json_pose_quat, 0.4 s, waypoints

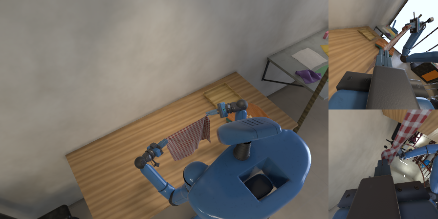R 465 -160 1318, 44 86 -26, -75 18 -64, 2. L 481 158 1232, 28 -95 -11, -86 -30 42, 2. Base. Camera -385 643 2741, 56 -31 -77, -52 -85 -3
{"right": {"position": [0.465, -0.160, 1.318], "rotation": [0.596, -0.629, 0.487, 0.114], "gripper": 0.002}, "left": {"position": [0.481, 0.158, 1.232], "rotation": [0.505, 0.679, -0.307, 0.435], "gripper": 0.002}, "base": [0.000, 0.000, 0.000]}

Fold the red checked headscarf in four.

{"right": {"position": [0.446, -0.167, 1.267], "rotation": [0.583, -0.589, 0.544, 0.129], "gripper": 0.000}, "left": {"position": [0.456, 0.167, 1.223], "rotation": [0.440, 0.703, -0.321, 0.457], "gripper": 0.000}, "base": [0.000, 0.000, -0.001]}
